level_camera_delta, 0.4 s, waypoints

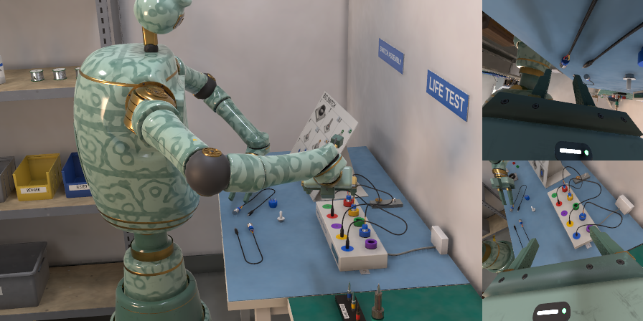R 196 646 1471, 16 64 75, 98 -1 -19, 100. L -44 851 1901, -34 64 -69, 90 0 -45, 42. Base. Camera 898, -2 35 93, 100 4 0

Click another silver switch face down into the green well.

R500500500 L501531498501502500491 B500500500
